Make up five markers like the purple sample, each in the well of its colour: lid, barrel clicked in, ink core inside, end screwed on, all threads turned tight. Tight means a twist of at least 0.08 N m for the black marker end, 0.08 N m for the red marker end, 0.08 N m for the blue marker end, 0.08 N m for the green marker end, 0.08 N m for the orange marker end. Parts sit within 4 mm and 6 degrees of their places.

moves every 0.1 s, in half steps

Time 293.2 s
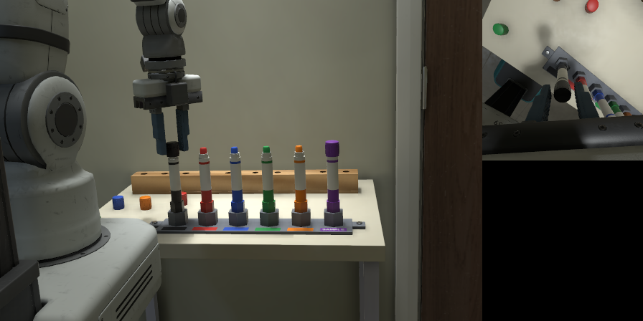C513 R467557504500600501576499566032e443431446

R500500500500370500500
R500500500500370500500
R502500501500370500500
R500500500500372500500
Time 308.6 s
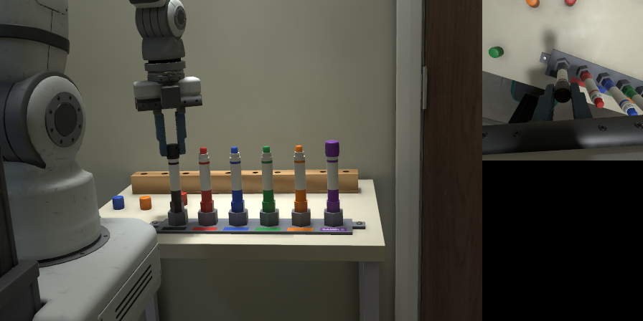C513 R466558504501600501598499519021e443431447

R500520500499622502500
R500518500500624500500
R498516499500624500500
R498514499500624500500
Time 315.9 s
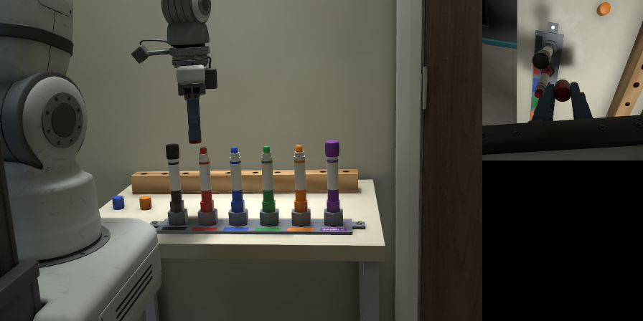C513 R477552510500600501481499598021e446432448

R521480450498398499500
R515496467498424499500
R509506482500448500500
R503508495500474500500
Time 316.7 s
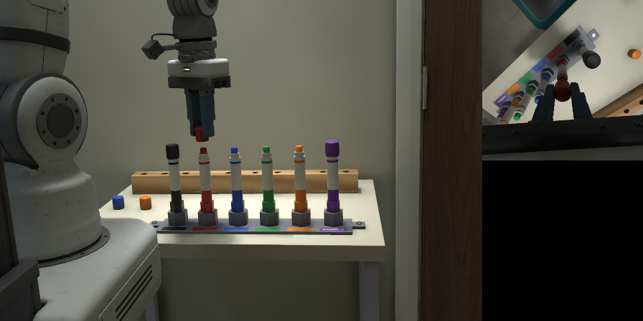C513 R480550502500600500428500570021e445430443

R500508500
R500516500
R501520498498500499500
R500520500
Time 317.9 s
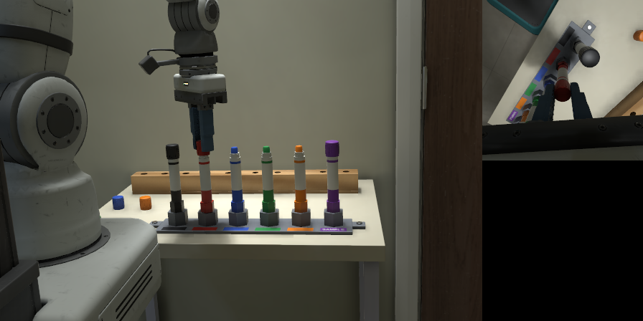C513 R480557502500600500456500590021e447432447

R500504500500628500500
R500504500500630500500
R500504500500632500500
R500504500500632500500
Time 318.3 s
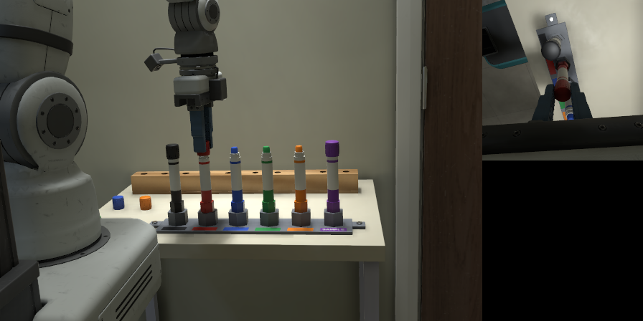C513 R480557502500600500541500591021e447432447

R500504500500632500500
R500504500500632500500
R500504500500632500500
R500504500500630500500
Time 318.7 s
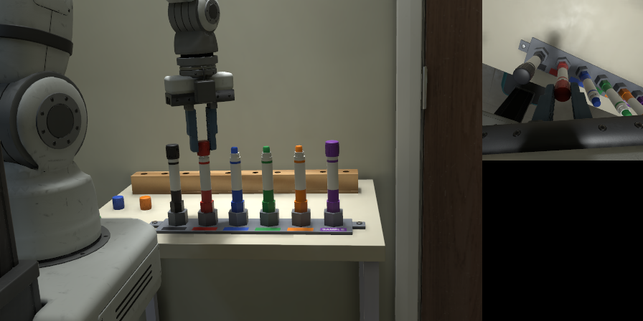C513 R480557502500600500594500535021e447432447

R499504502500630500500
R499504502500632500500
R499504502500632500500
R500504500500632500500
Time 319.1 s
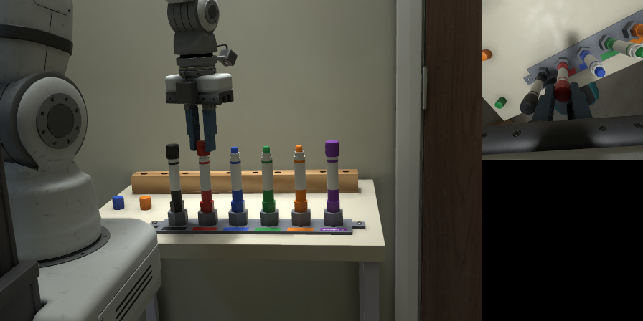C513 R480557502500600500580500439021e447432447

R500504500501630498500
R500504500501630498500
R499504502500632500500
R502504501500632500500
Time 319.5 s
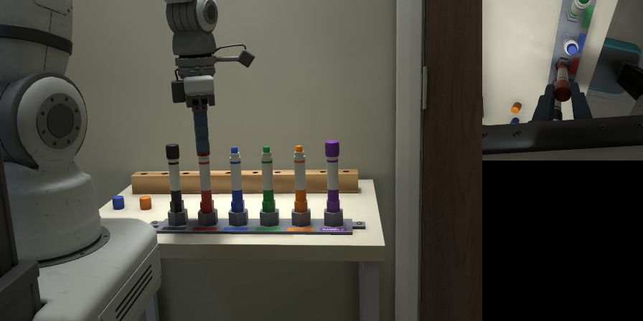C513 R480557502501600500503500400021e447432447

R502504501500632500500
R500504500501630498500
R500504500501632498500
R500504500500632500500
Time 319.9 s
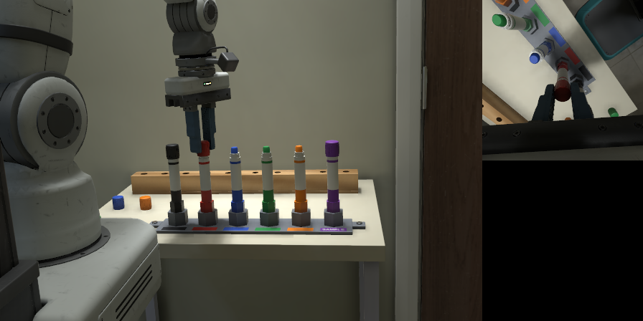C513 R480557502501600500424501435021e447432447

R502504501500632500500
R502504501500626500500
R500504500501604498500
R500504500500574500500
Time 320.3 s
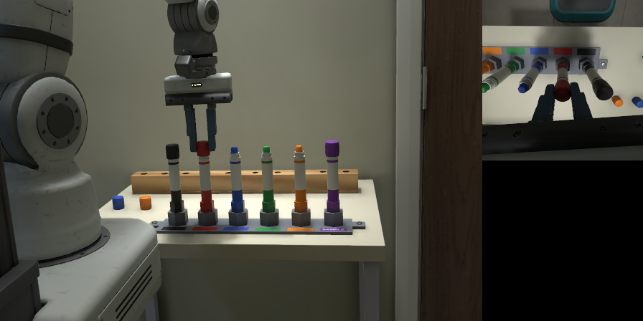C513 R480557502501600500401501513021e447432447

R500504500500540500500
hold
R500504500500504500500
hold
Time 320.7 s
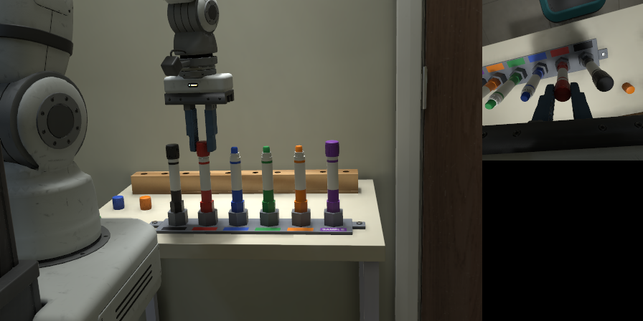C513 R480557502500600500405500530021e447432447

hold
R500504500500500500511
hold
hold
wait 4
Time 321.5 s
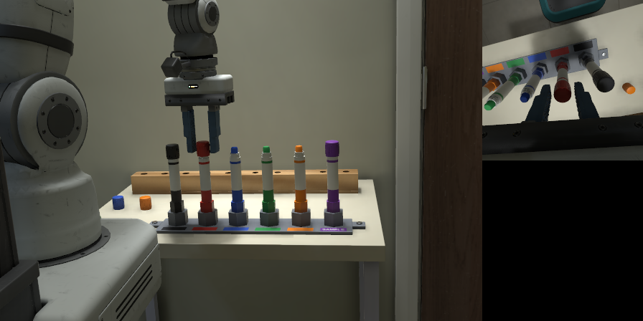C513 R480558502500600500405500530032e448432448

hold
R500500500500486500500
R500500500500460500500
R500500500500426500500
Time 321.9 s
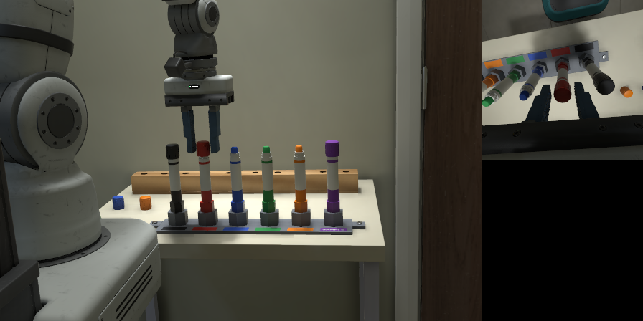C513 R480558502500600500402500519032e448432448

R500498500500396500500
R500500500500380500500
R500500500500372500500
R498500499499370502500
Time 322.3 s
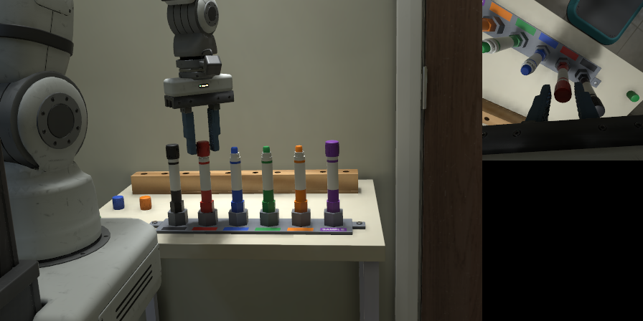C513 R480558502501600500411501455032e448432447

R498500499499370502500
R500500500500372500500
R500500500500372500500
R501498498500370500500
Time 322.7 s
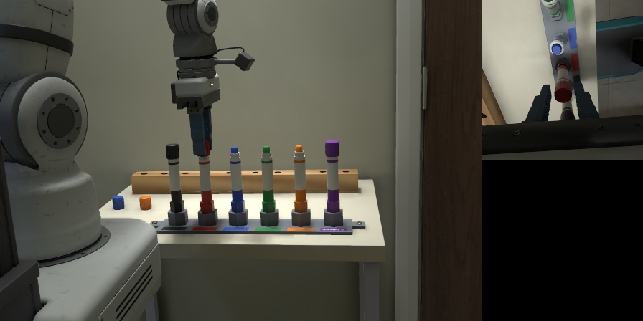C513 R480558502501600500479500402032e447432447

R501500498499370502500
R501500498499372502500
R500500500500372500500
R500500500500370500500
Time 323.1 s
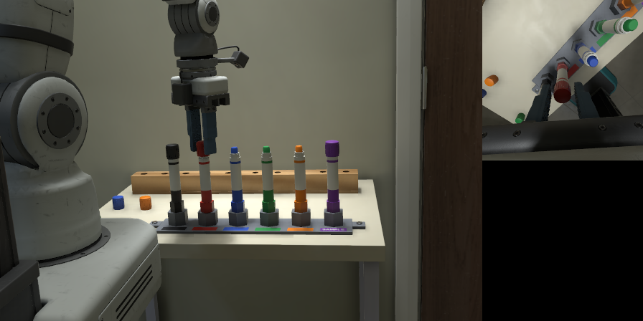C513 R480558502500600500571500430032e448432447

R500500500500370500500
R500500500500370500500
R500500500500372500500
R500500500500372500500
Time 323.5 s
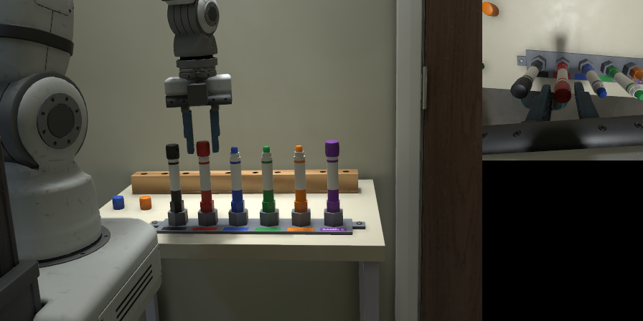C513 R480558502500600500599499512032e448432447

R500500500500370500500
R502500501500370500500
R500498500500370500500
R500498500500372500500
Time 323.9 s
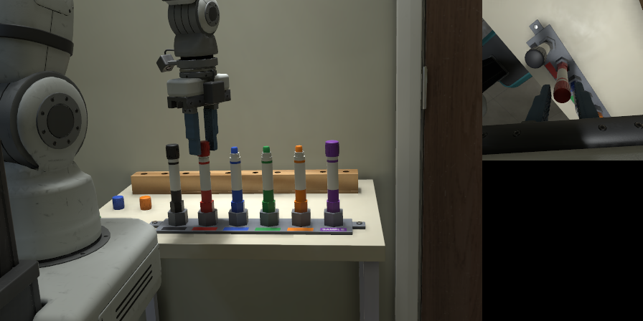C513 R480558502500600500553500585032e448432447

R500500500500372500500
R500500500500370500500
R500500500500370500500
R500500500500386500500
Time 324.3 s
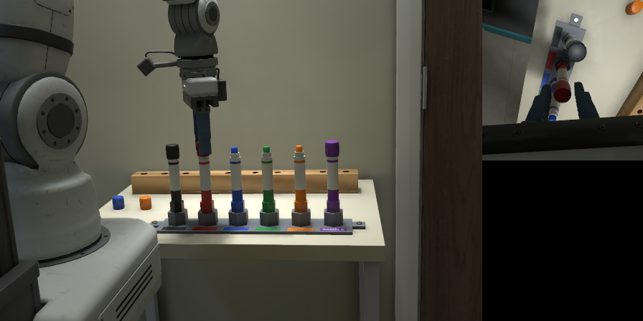C513 R480558502500600500467500595032e448432447

R500500500500412500500
R500500500500444500483
R500500500500474500500
hold
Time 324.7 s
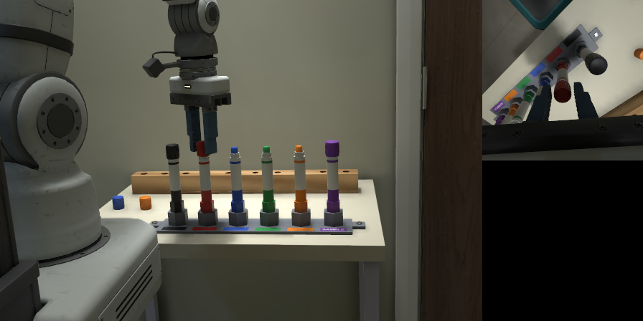C513 R480558502500600500430500571026e448432447

hold
hold
hold
R500500500500514500493
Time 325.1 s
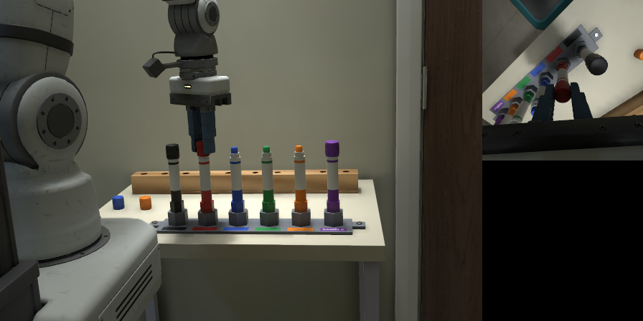C513 R480558502500600500430500572021e448432447

R500500500500540500504
R500500500500574500500
R500500500500604500500
R500500500500622500500
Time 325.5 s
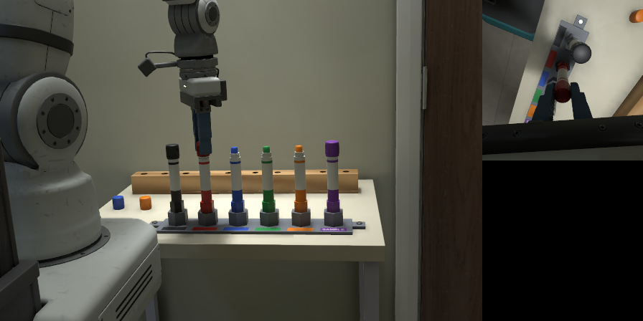C513 R480558502500600500479500598021e448432448

R500500500500628500500
R500500500500630500500
R500500500500630500500
R500500500500630500500
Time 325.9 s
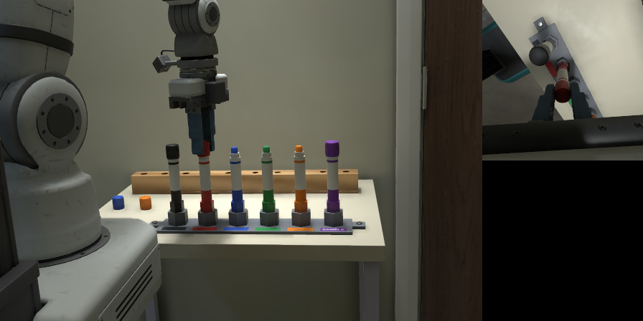C513 R480558502500600500563500578021e448432448

R500500500500630500500
R500500500500630500500
R500500500500630500500
R500500500500630500500
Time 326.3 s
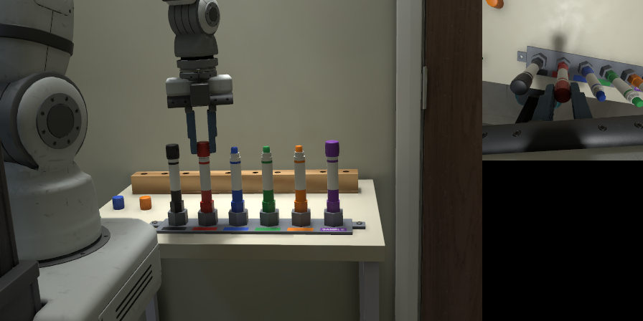C513 R480558502500600500600500500021e448432448

R500500500500630500500
R500500500500630500500
R500500500498630499500
R500500500498630499500
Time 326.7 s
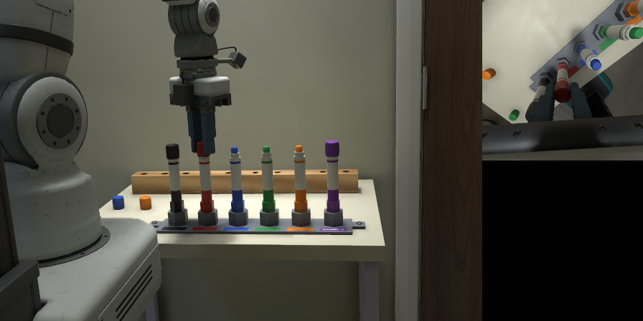C513 R480558502500600500570500429021e448432448

R500500500500630500500
R500500500501630498500
R500500500500630500500
R500500500500630500500
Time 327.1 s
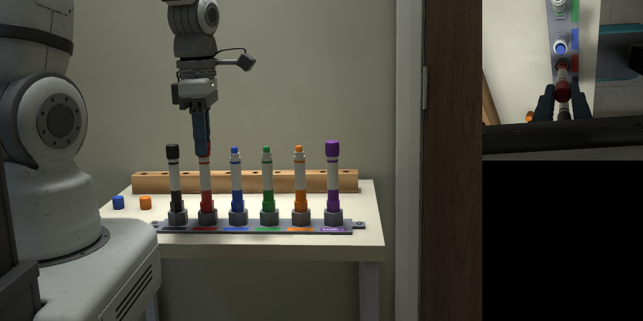C513 R480558502500600500489500401021e448432448

R500500500500630500500
R500500500500628500500
R500500500500628500500
R500500500500630500500
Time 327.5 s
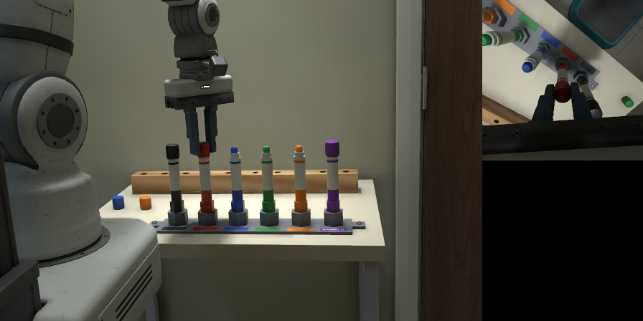C513 R480558502500600500410500456021e448432448

R500500500500630500500
R500500500500616500500
R500500500500590500500
R500500500500556500500
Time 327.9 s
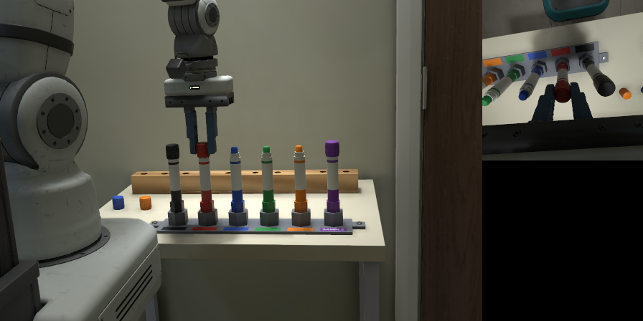C513 R480558502500600500404500527021e448432448

R500500500500526500500
hold
hold
R500500500500500500511
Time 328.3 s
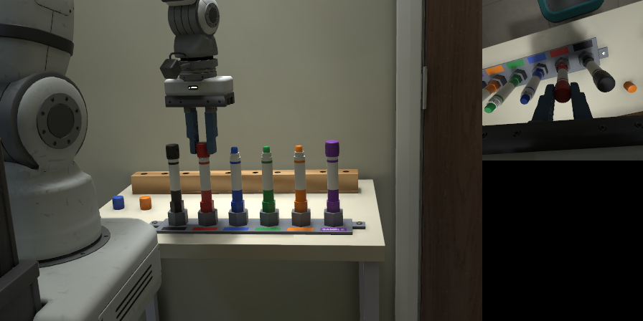C513 R480558502500600500406500533021e448432448

hold
hold
hold
R500498500500494500500
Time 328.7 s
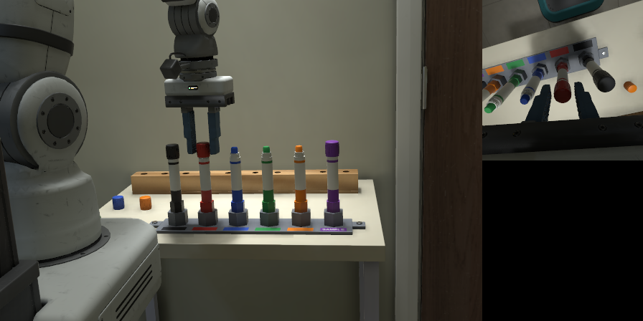C513 R480558502500600500406500533032e448432448

R500498500500472500500
R500500500500444500500
R500500500500410500500
R500500500500386500500
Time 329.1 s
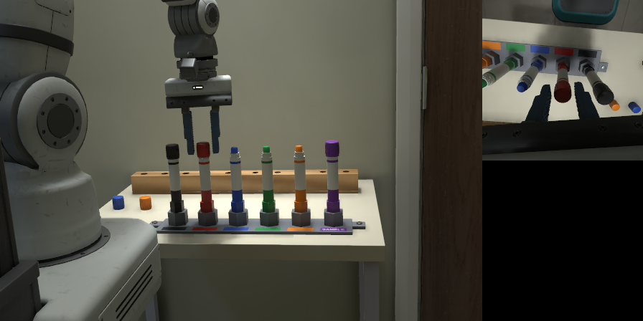C513 R480558502500600500401500488032e448432448

R500500500500374500500
R498500499500370500500
R498500499500370500500
R500500500500370500500
